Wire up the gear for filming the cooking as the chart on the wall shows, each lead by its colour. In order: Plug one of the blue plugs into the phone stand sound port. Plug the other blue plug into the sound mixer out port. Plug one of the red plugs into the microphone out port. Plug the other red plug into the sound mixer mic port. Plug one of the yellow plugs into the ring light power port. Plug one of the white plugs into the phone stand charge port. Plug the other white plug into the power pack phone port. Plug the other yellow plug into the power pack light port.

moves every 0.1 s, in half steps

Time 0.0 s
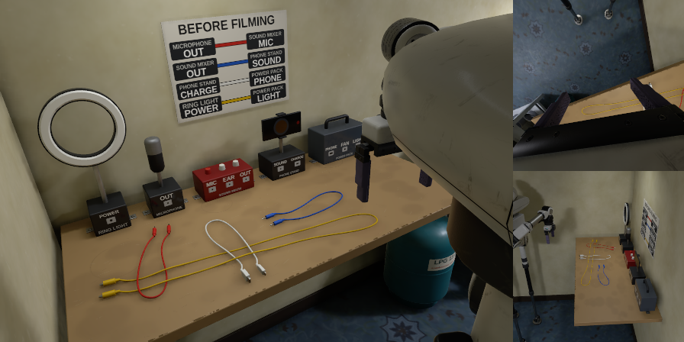C526 R552578383501600502404501471110e639541371

hold
B503500500
B512498500
B524497500
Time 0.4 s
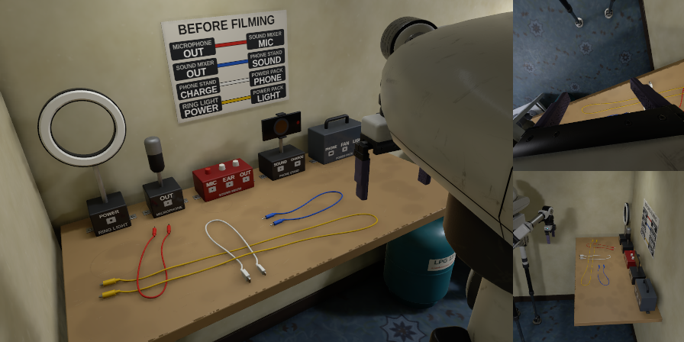C526 R553578385501600503404501471110e639541373

B536495500
B547494501
B555492501
B561492501
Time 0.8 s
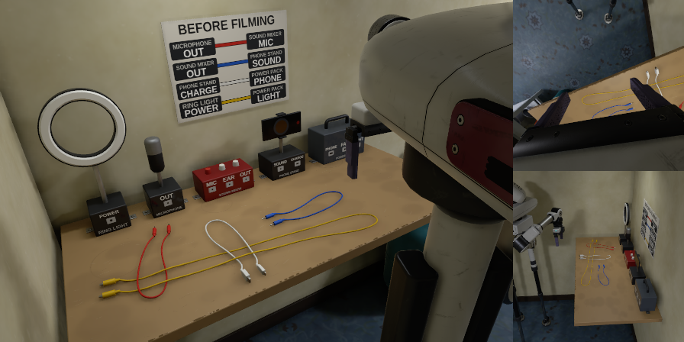C526 R553578406501600503404501471110e640541391

B564491500
B565491500
B564491501
B561492501
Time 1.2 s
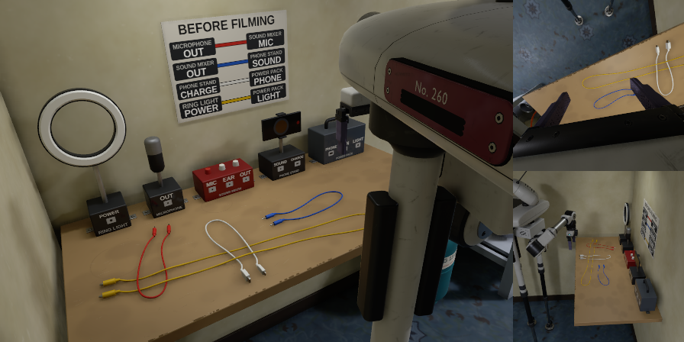C526 R554579434501600502404501471110e641541419

B555493501
B547494500
B537495500
B526496500
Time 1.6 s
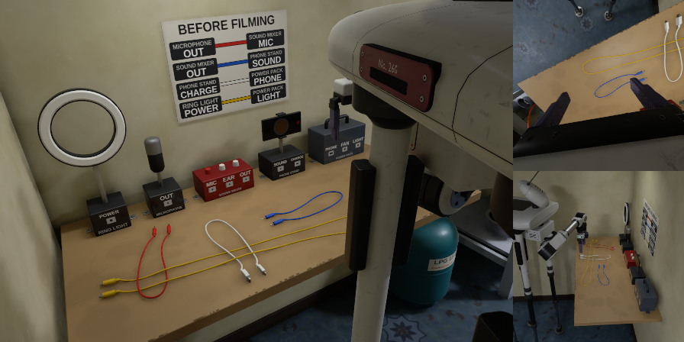C526 R555579454501600502404501471110e641541440

B513498500
hold
hold
hold
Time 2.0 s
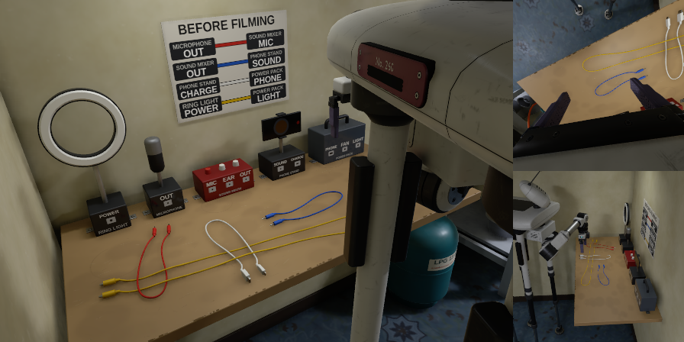C526 R555578455501600502404501471110e641541444

hold
hold
hold
hold
R488514503496512499460
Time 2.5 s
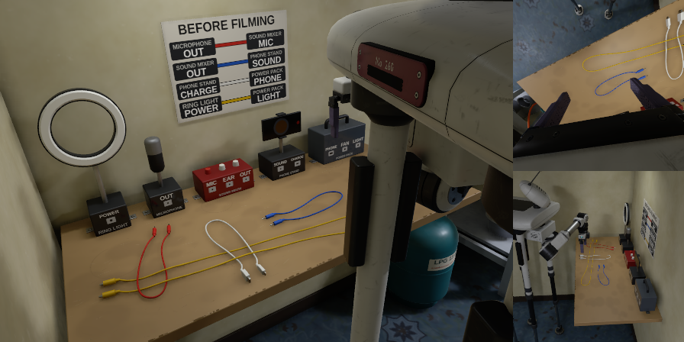C526 R555578455501600502404501471110e641541444

R471528508491524498460e477484517
R452546514484540498460e460504552
R439560517478552499500e449532580
R430570519474558501460e449538577
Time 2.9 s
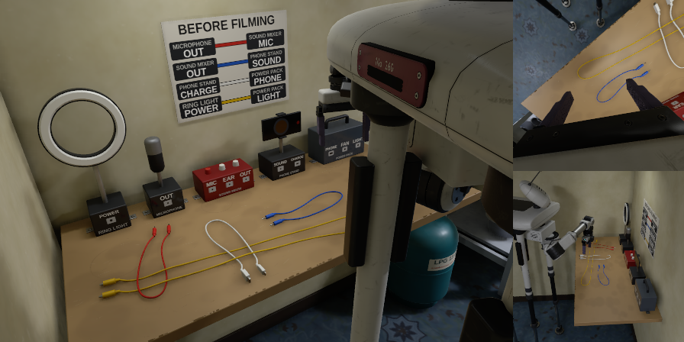C526 R546588458501600491400501498090e634542454

R427572520475560503460e455550569
R428572518476562505460e466550555
R425574519478564509464e475544539
R424574520477564513500
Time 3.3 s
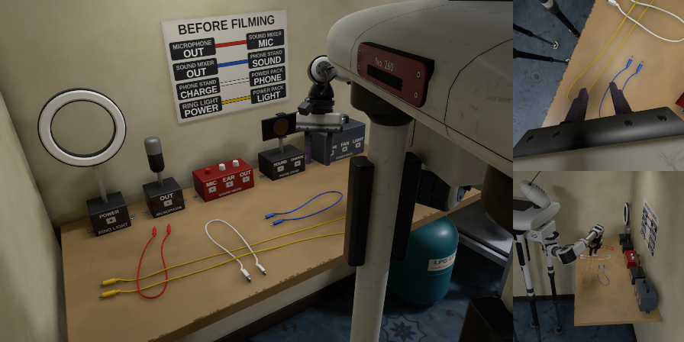C526 R530604462490596475409501542032e626552466

R423574522478562516500
R425572523482556517500
R425572523488550516500
R429570521492540514500e473522522
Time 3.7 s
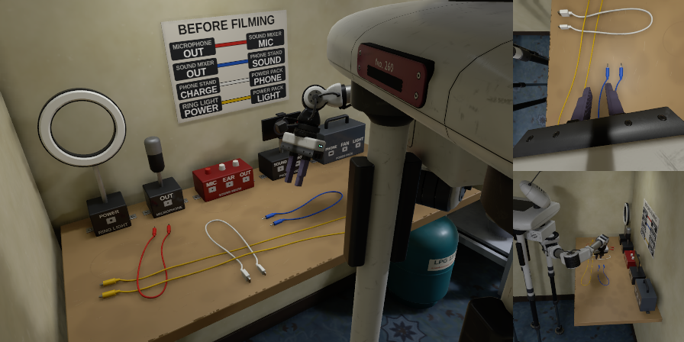C526 R514619467468590470434501575025e622560471

R435562519494530511500e467516523
R451548515497520508500
R466532512498512506500
R482514507499506504500
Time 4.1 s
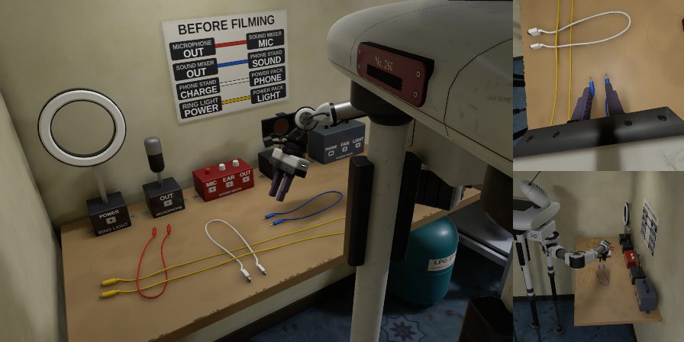C526 R504630470459587473446501584025e616563476

hold
hold
hold
hold
R496518505
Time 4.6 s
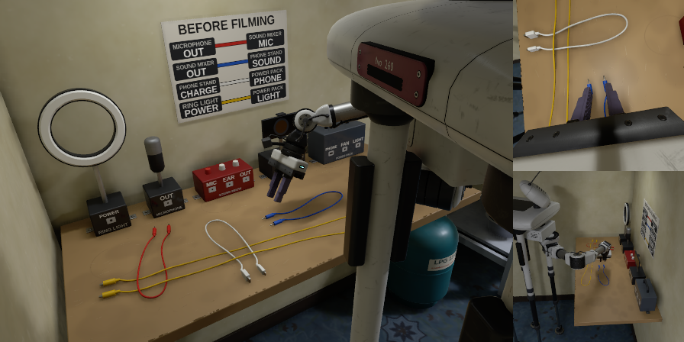C526 R503631471457586473447500585025e616564476

R491538508500500503500
R487554510
R486560509498500503500
R488552503
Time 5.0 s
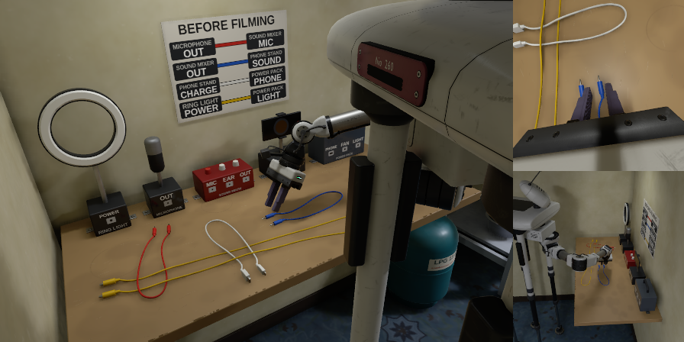C526 R501641472456585472447500585025e613570478

R491536498
R494516498
hold
R500502500500500500475
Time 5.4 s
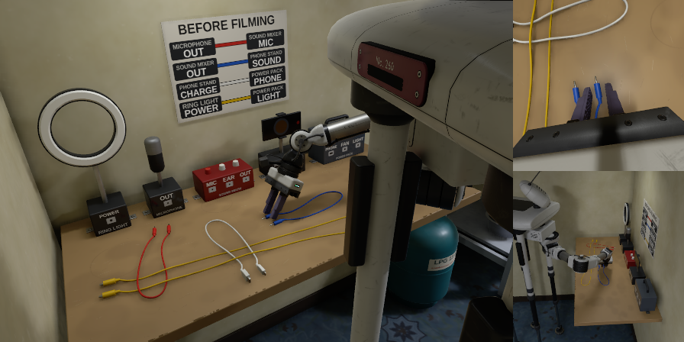C526 R499646472456585472447500585025e612572479

hold
hold
hold
hold
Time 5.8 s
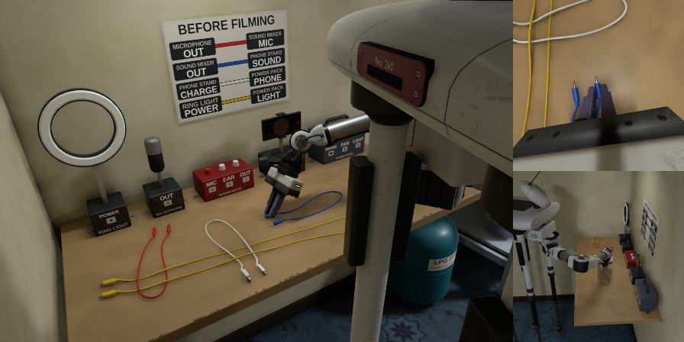C526 R499646472455585472447500585009e612572479

hold
hold
hold
R501480498
R501454498500498500500
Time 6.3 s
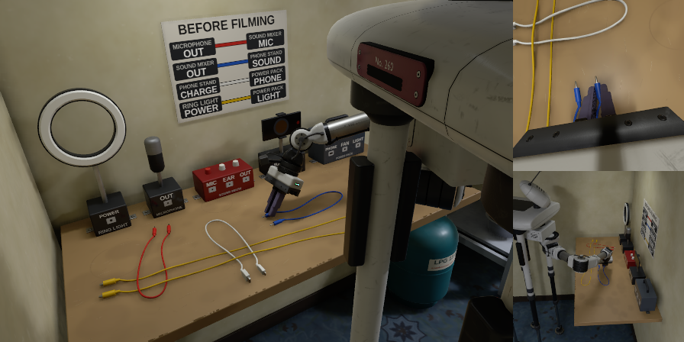C526 R499644472456585472447500585009e612571479

R506424499500488500500
R511412498500474500500e504482495
R521438496500450500500e491512506
R529474495500430500500
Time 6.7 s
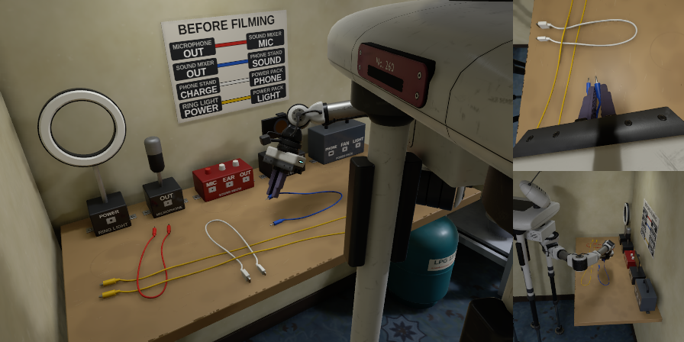C526 R503629472464586462427500568009e612568478

R534496495498420499500
R534500495500418500500
R534502495500418500500
R535502497500420500500
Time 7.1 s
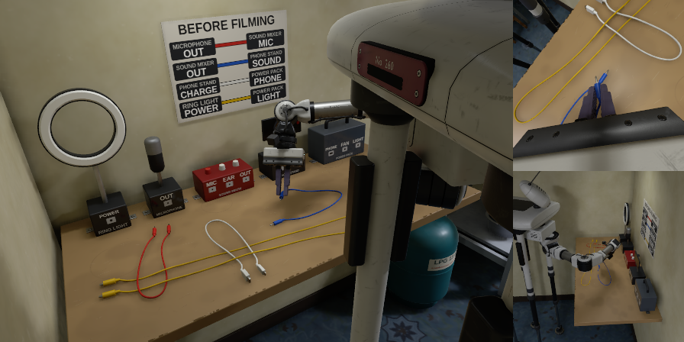C526 R510629471492586449401500515009e604573482

R535502497500420500500
R535502497500418500500
R534502498501420498500
R533502500501420498500e454458505
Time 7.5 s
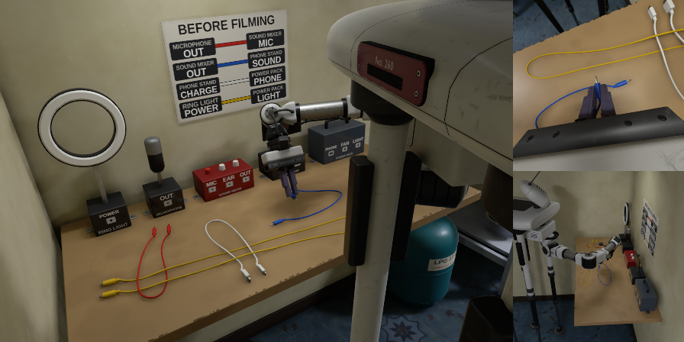C526 R517629470522586453409500458009e595573485

R532502501500420500500e456430499
R529500505500420500500e458420493
R527500511502420501500e465444493
R523502515502420501500e474466495
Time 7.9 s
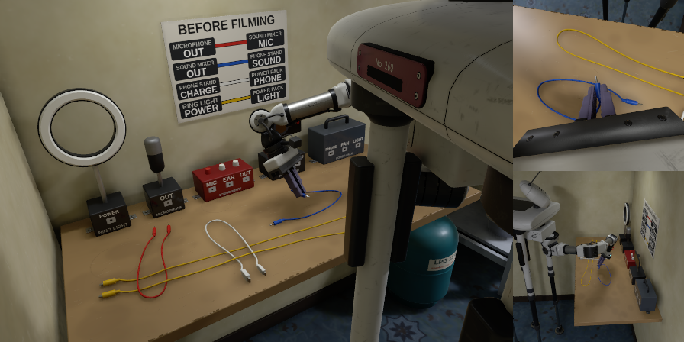C526 R524629471544586474449500414009e586559484

R520502520500420500500e476460492
R518502526500420500500e484462491
R515500529499420502500e498476493
R515502534499420502500
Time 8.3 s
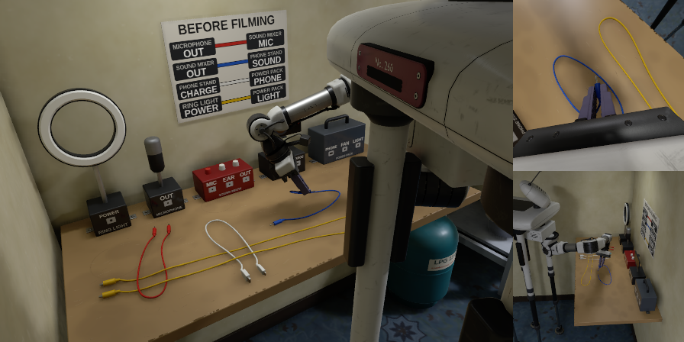C526 R527629477551586503506500400009e583553483

R511502538500420500500
R507502543500422500500
R504500548500422500500
R502502550499420502500e553502493
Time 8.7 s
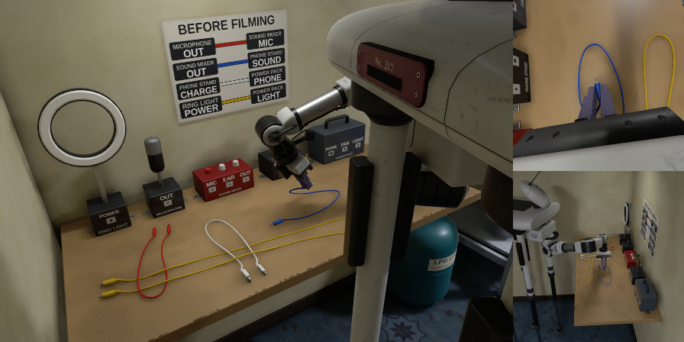C526 R529630487541586530560500420009e588551482

R501502551499420502500e563504490
R502502554499420502500
R500502553500420500500e583506480
R501502551500420500500e594532479
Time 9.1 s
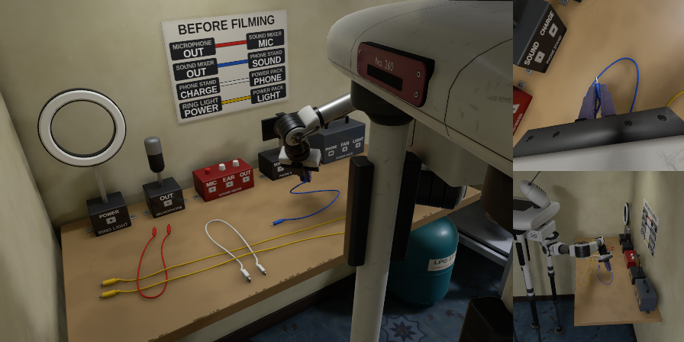C526 R529630498517586547594500467009e602552478

R501502551499420502500e596532470
R500500553499420502500
R498500552500418500500
R495504556500422500500
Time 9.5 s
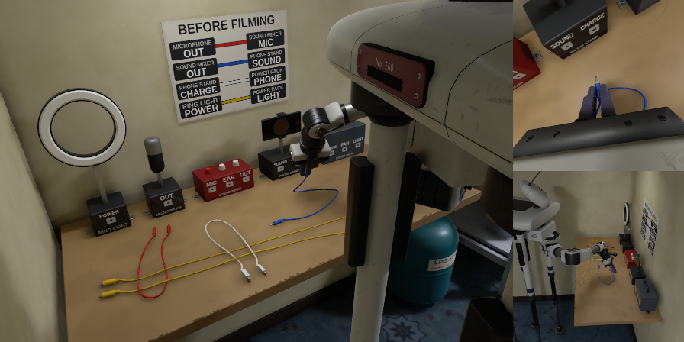C526 R530630509488587548597499525009e621556471

R482516569500442503500
R469526580500464503500
R467526566500482500500
R476520545
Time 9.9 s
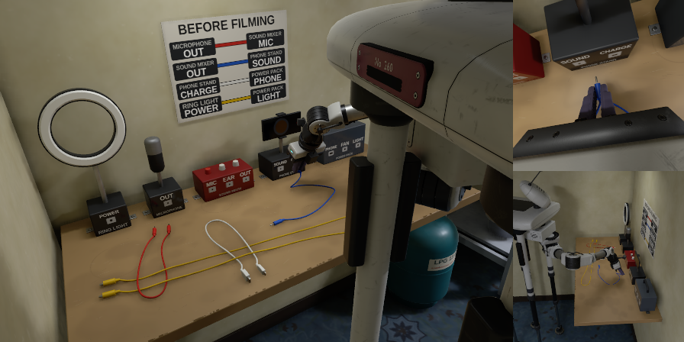C526 R524635523476587544588500548009e622562471

R487510520
R495504506
hold
R500500500
R496500499
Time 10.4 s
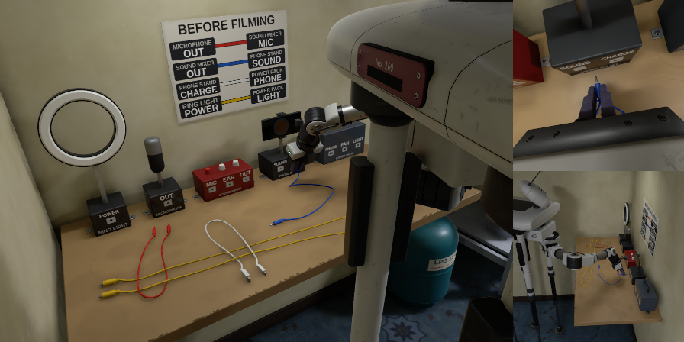C526 R523636525476586544588500547009e620563473

R480502500
R466506499502500501500
R463506499503500502500
R470504500
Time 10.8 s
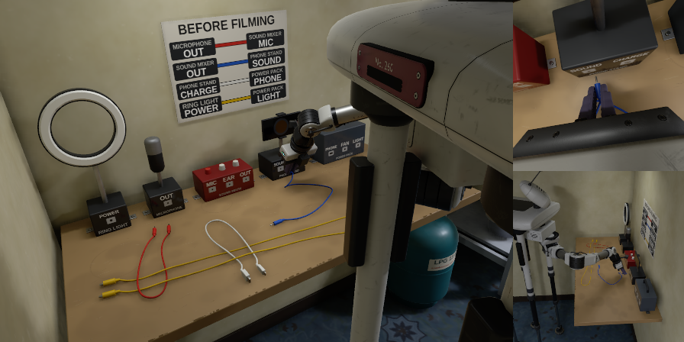C526 R518637525476586545588500547009e616564476

R481502505
R487500513
R489500517
R492500517
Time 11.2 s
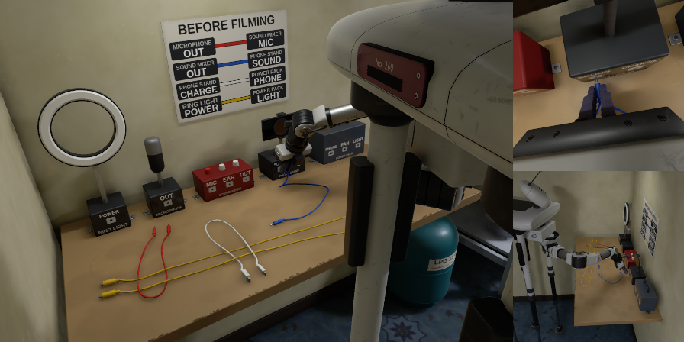C526 R514637527476586545588500547009e613564478

R494500511
hold
hold
R496500509
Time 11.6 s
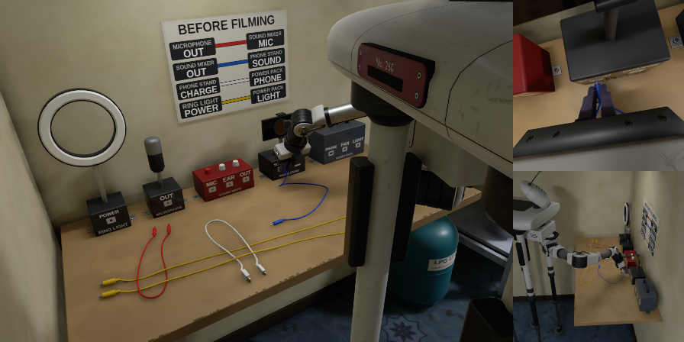C526 R514637528476586545588500547009e612565478

R492500514
R489500522
R486500525
R490500520
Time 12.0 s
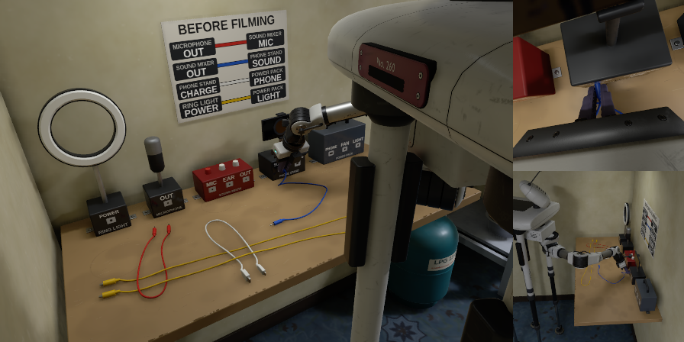C526 R513637530477587544588500547009e610565479

hold
hold
R497500508
R500500500
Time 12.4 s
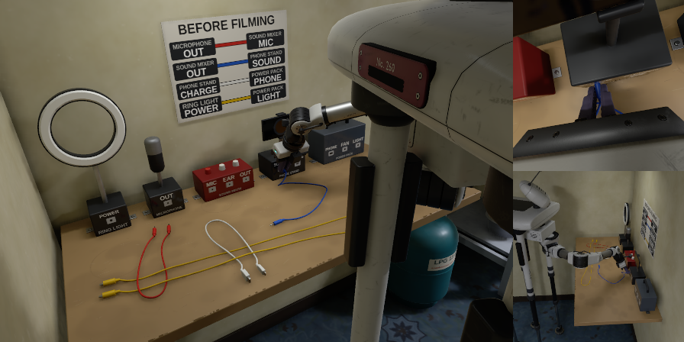C526 R513637530476586545588500547009e610565479

R501500498
hold
hold
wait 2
R501500496
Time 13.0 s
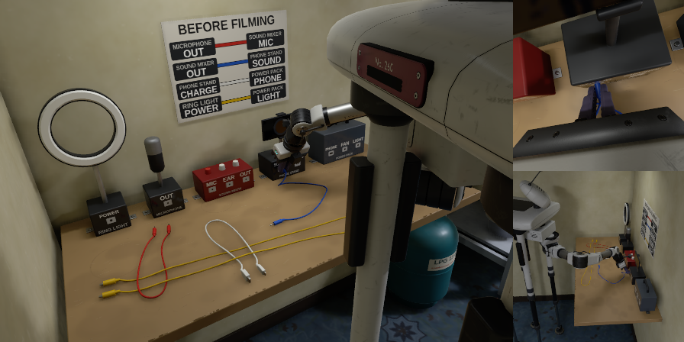C526 R513637530475586546588500547009e611565478

hold
hold
R502500497500500500516
hold
hold
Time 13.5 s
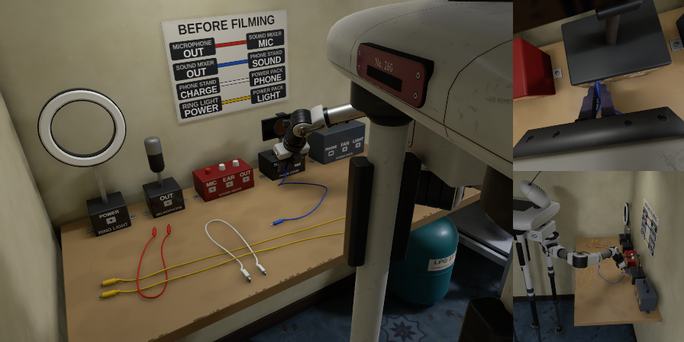C526 R513637529475585546588500547009e612565478

R501500496498500499500
hold
R500500500
R504490495
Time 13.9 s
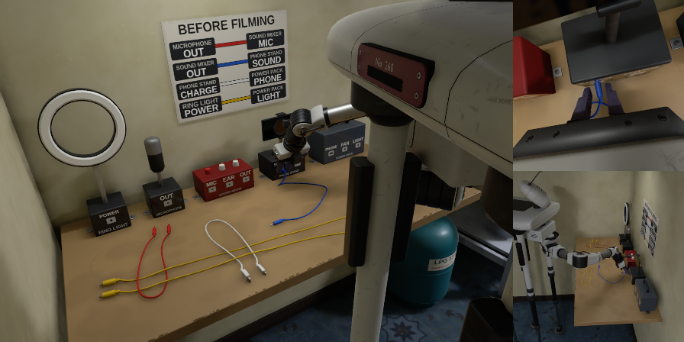C526 R513637529476585546588500547025e611565478

R508472486
R516448469500506500500
R525430451500518500500
R527440438500538500500e502450484
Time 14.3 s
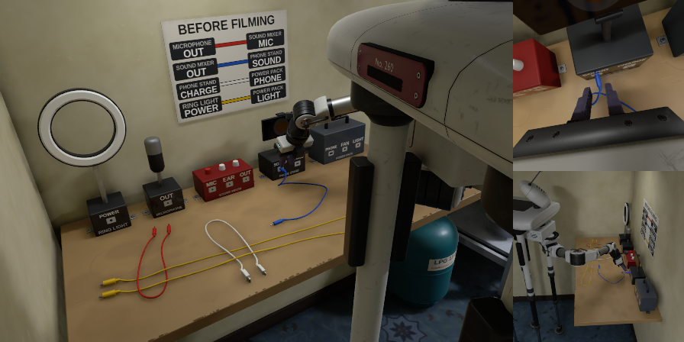C526 R517627523478585547591500542025e615558475

R523470434500560497500e470464503
R520494435498576499500
R518500433500582500500
R519500432501582498500
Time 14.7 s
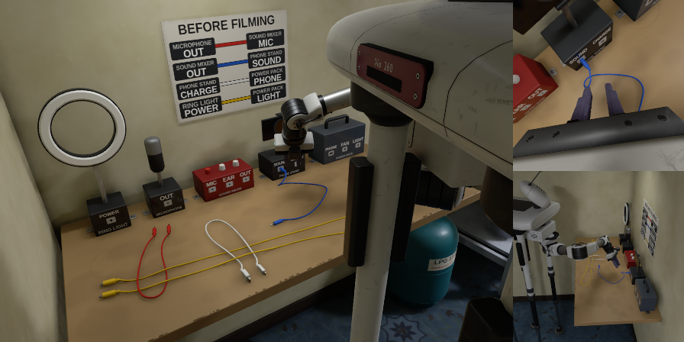C526 R521623509503586551600501493025e606551477

R519500432500582497500
R518502433498582499500
R517502435498582499500
R516502437497582500500e451514515
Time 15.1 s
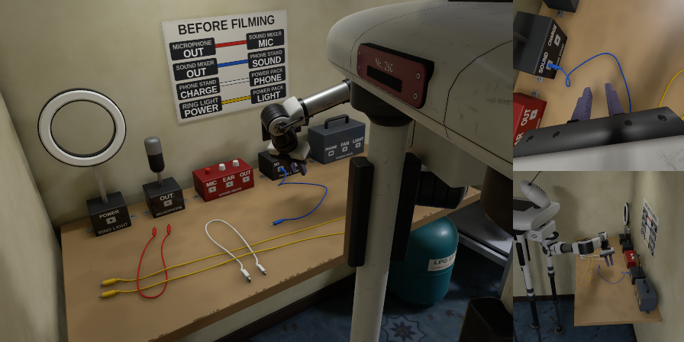C526 R524623496528586543583500445025e592550480

R513502440499582502500e462518514
R510502444499582502500
R506502452499580502500
R502502458499580502500
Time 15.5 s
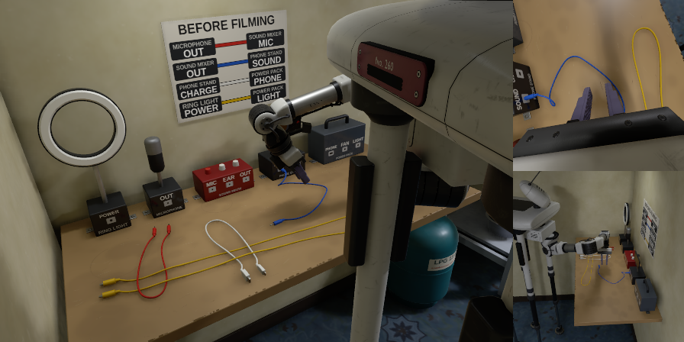C526 R526624483547587516531501405025e586553483

R499502464498580499500
R495502471500580497500
R493502477500580497500
R488500483500580497500
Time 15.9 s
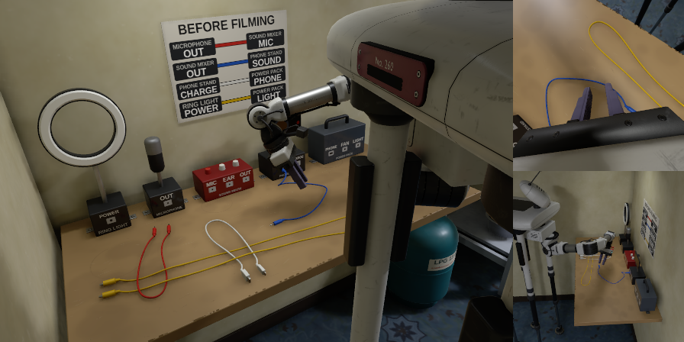C526 R526624477549587490479500402025e585555483

R486500489498580499500
R481502495498580499500
R479502501500580500500
R474502505500580500500
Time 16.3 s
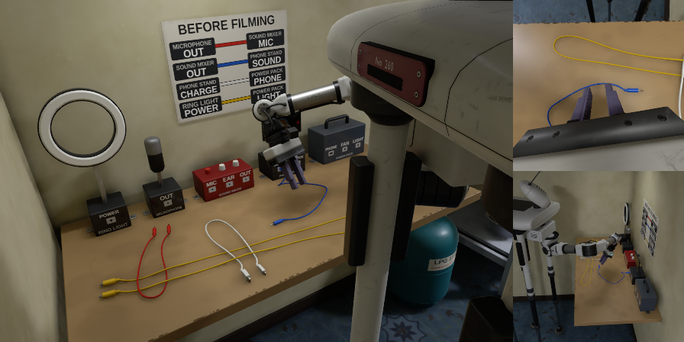C526 R522624475533586461423500436025e589556483

R474502508500580500500
R474502508500580500500
R474500508500580500500
R475502506500580500500
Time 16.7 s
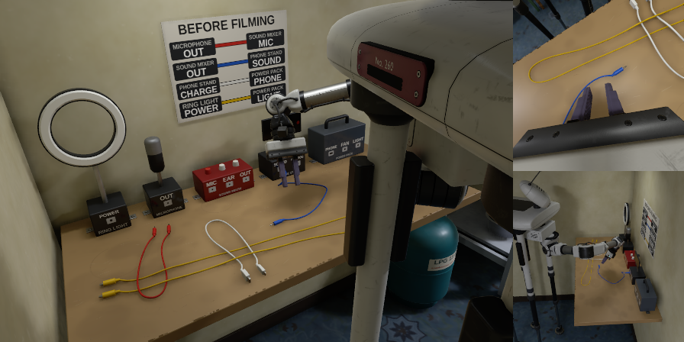C526 R516625477505586449400500490025e597556481

R475504506500580500500
R475510496500580500500
R479518481501580498500e553478473
R484530465501580498500e561494473
